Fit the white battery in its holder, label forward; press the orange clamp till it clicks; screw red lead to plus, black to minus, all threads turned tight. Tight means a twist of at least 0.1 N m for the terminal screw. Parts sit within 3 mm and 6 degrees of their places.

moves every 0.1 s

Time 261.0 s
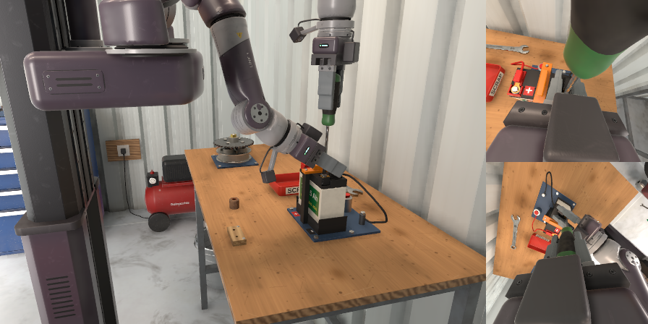C518 R545526424500600500435500424030e507414404 L553559425582553520524500403021e483468436

R499502500499557500500
R499501499499552500500
R499498499499530500500
R499496499499503500500
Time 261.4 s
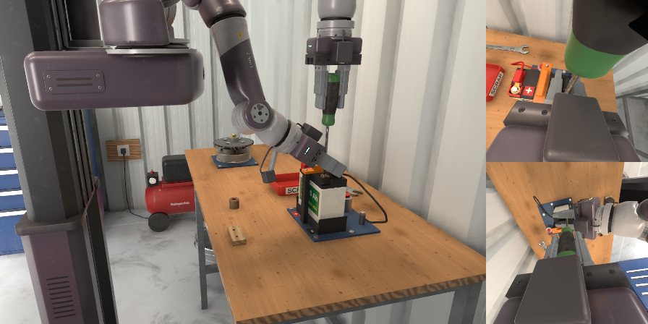C518 R545526424500600500402500480030e508414404 L554559425582553520524500403021e483468436

R499495500499472500500
R499497501500450500500
R498498501500440500500
R499499501500438500500
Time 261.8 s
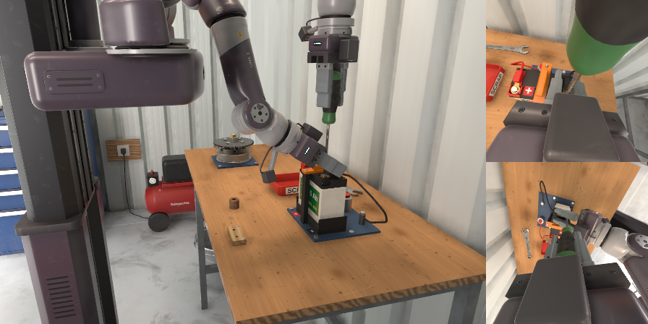C518 R545525424500600499430499429030e507413404 L553559425582553520524500403021e483468436

R500499501500438500500
R499499501500438500500
R499499501500438500500
R499499501500437501500
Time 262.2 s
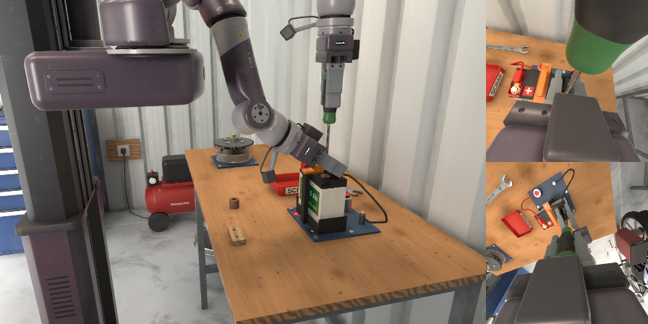C518 R545525424501600500511499401030e507413404 L554559425582553520524500403021e483468436

R498499501500437501500
R499499501500437500500
R499499501500437499500
R498499500500438500500
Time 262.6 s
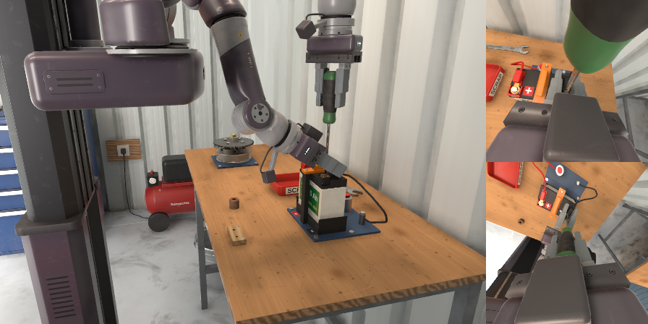C518 R545525424501600500578499438030e507413404 L554559425582553520524500403021e483468436

R498499500500438500500
R499500501500441500500
R499500501500462500500
R498499501500485500500
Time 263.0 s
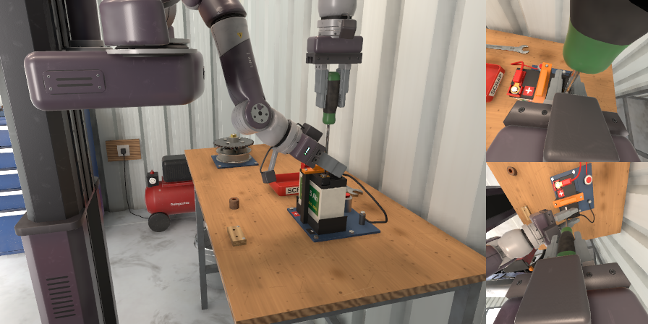C518 R545525424500600501598500520030e507413404 L554559425582553520524500403021e483468436

hold
hold
hold
hold
R500500500
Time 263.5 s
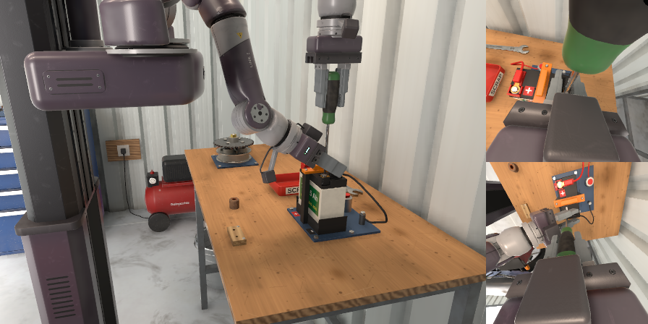C518 R545525424500600501597499522030e507413404 L554559425582553520524500403021e483468436

R499501500
R497501500500499499500
R494500499
R493500499500500500500
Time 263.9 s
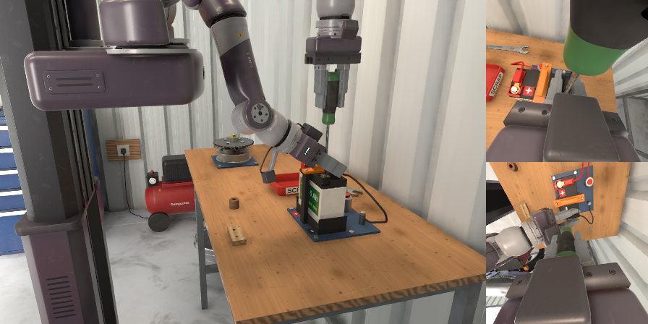C518 R544526424502600501597498523030e507413404 L554559425582553520524500403021e483468436

R494501499
R498502500
R501502501
R502501501
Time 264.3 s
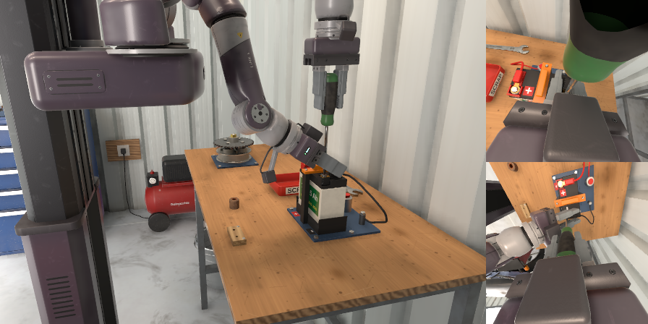C518 R544526424501600501597499523030e507413404 L554559425582553520524500403021e483468436

hold
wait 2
L499499501500500500488
hold
hold
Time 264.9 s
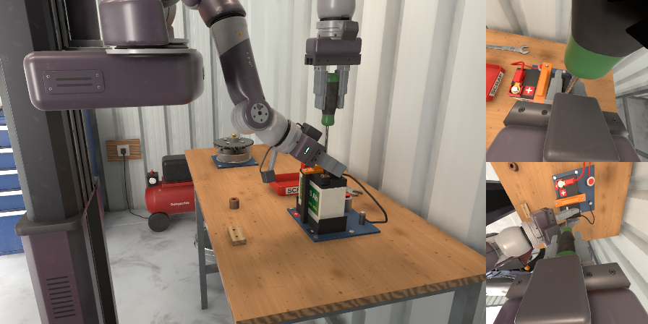C518 R544526424500600501597499523030e507413404 L553559425582553520524500403021e483468436

hold
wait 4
L499499500500500500497
hold
hold
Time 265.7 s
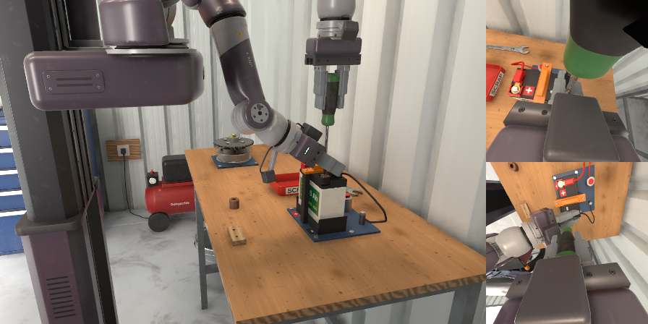C518 R544526424500600501597500523030e507413404 L553559425582553521524501403011e483468436

R499502501500522499500
R499503501500544499500
R500503500500555499500
R500503500500556499500
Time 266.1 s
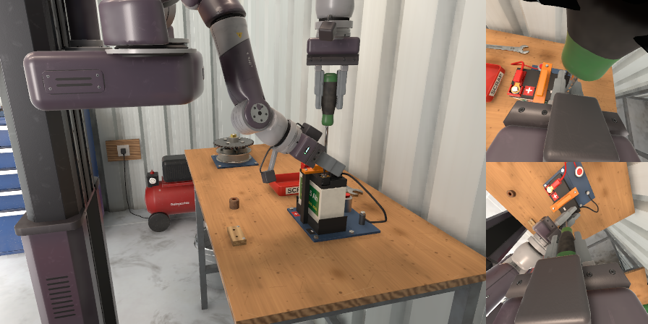C518 R544526424501600501597499474030e507413404 L553559425582553520524500403011e483468436

R501503500500556499500
R500503500499556499500
R501503500499556499500
R500503500500552499500
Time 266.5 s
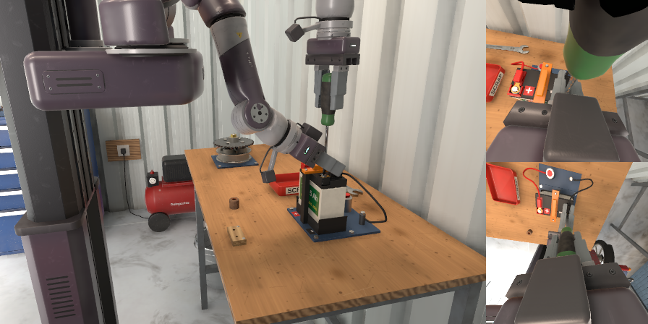C518 R544526424501600500558499418030e507413404 L553559425582553520524500403011e483468436

R500503499500534499500
hold
R500503500499504499500
hold
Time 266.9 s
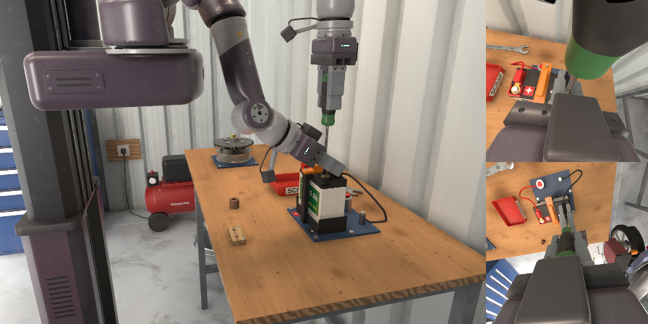C518 R544526424501600500522500402030e507413404 L553559425582553520524500403011e483468436

hold
R500503499500517499500
R500503499499531499500
R500503499499525499500
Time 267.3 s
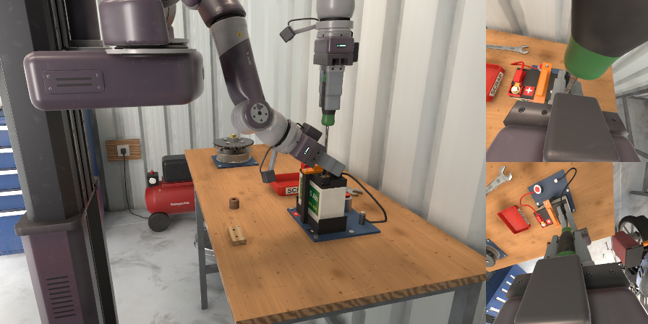C518 R544526424501600500501500400030e508413404 L553559425582553520524500403011e483468436

R500503499499511499500
hold
hold
R500503499499517499500
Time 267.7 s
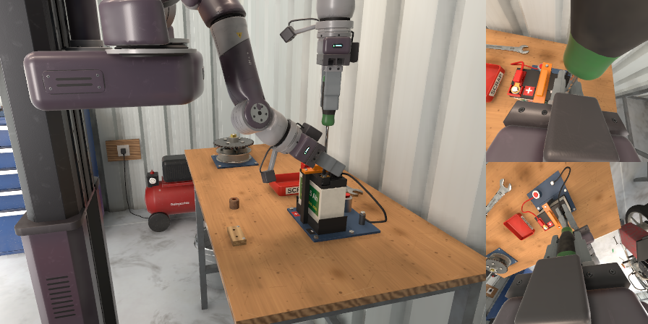C518 R544526424501600500492500400030e508413404 L553559425582553520524500403011e483468436

R500503499499531499500
R500503499499526499500
hold
hold
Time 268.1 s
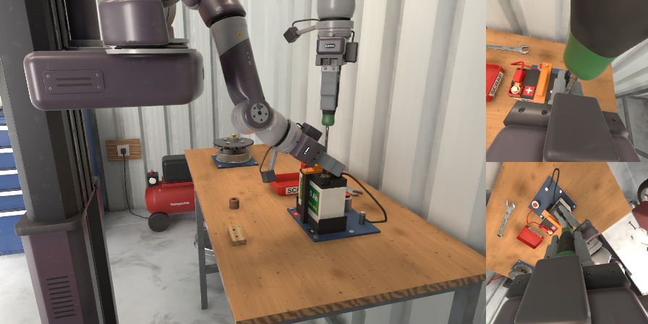C518 R545526424500600500464500407030e508414404 L553559425582553520524500403011e483468436

hold
R500501499499497499500 L499499501500500500519
R500499499499493499500
R500496500499494499500
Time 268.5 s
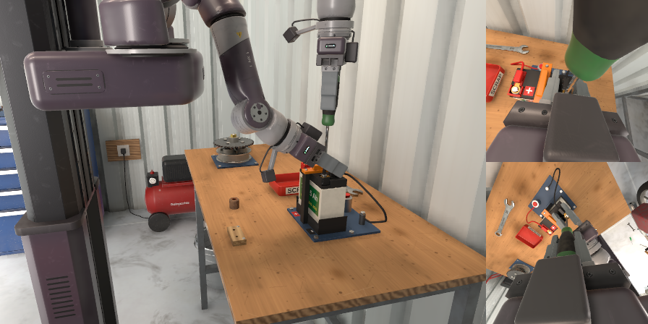C518 R545526424500600500468500405030e507413404 L553559425582553520524500403030e483467436

R499491500 L499500500
R498483500
R498477500
R499470501
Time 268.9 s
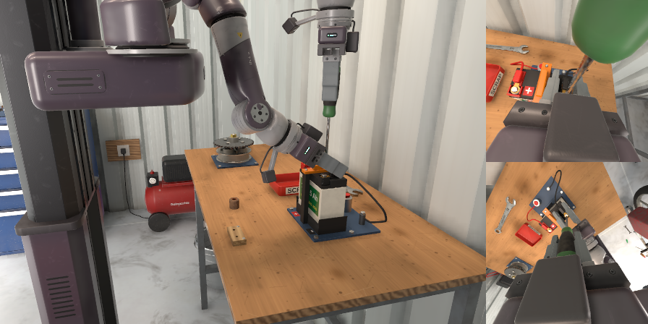C518 R545520424501600499470500405030e504410403 L554559425582553520524500403030e483467436

R500468499499498500500
R501474490499488500500
R501484479500477501500
R501496468500465501500
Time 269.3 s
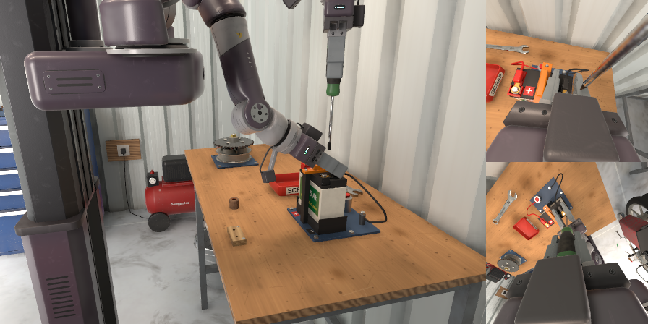C518 R545511421501600499481499402030e499405398 L553559425582553520524500403030e483468436

R502506460500457500500
R503511456500453500500
R503511455499452500500
R502511457499454499500
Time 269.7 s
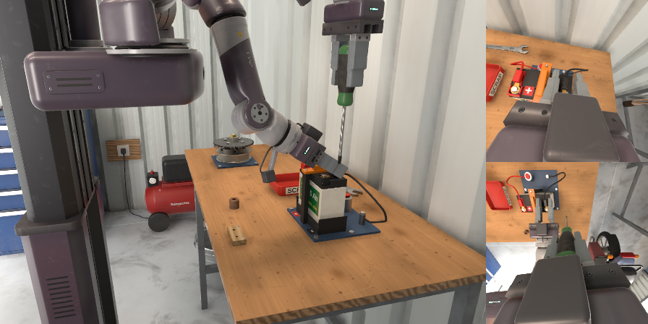C518 R547513404501600501541501409030e501405391 L553559425582553520524500403030e483467436

R502511460499457499500 L499498501
R501509469499465499500 L499492501499499504500
R500506478499476500500 L499486501498499509500
R500502489499487500500 L500483502496500513500
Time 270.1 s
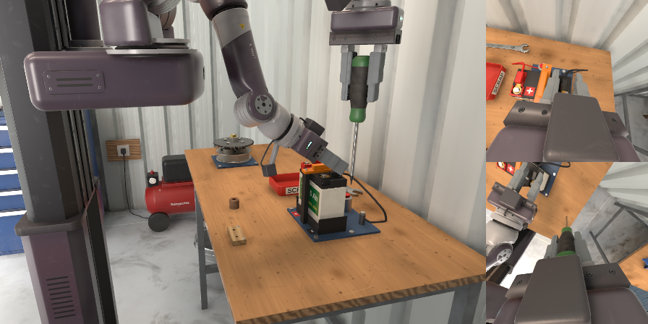C518 R548518388501600501584500446030e503407385 L554557425579558520524500403030e483463437

L500484503496500515500
L498485505495500517500
L495486507495499519500
L492487511495499521500
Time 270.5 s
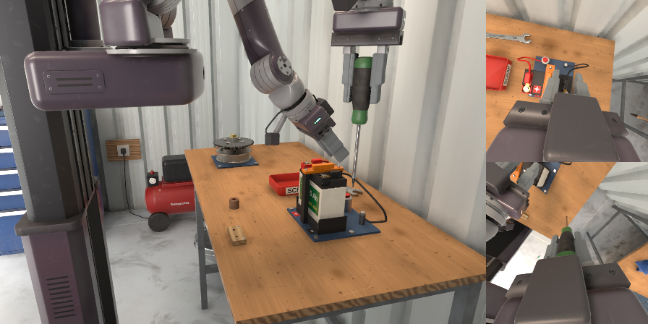C518 R548518387501600500587499450030e503407385 L553551427563576515524500403030e487449441

L490489514495500522500
L489490516495500521500
L488490517495499521500
L487491517495499521500
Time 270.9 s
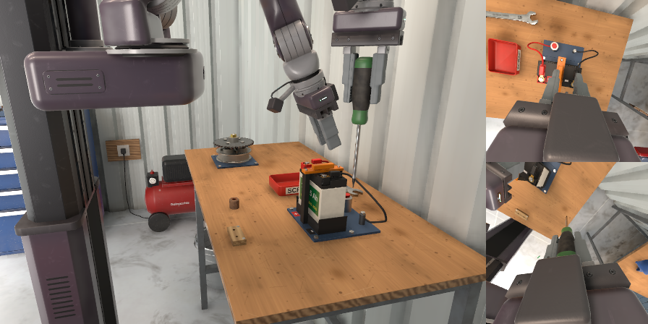C518 R548518387501600500587499450030e503407385 L549547433537592510524501403030e496434445

L488493517495500520500
L489495517495500518500
L489496514496500517500
L491496510496500515500
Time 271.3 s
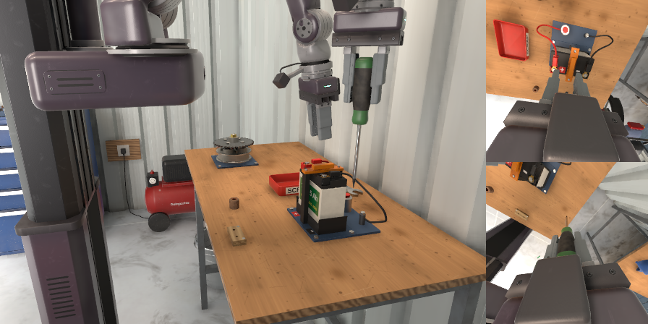C518 R548518387501600501587499450030e503407385 L546545439515599504524500403030e505427450

L493496505496501511503
L497497496496504500500
L500497487495509489500
L501497480494512481500e490490492
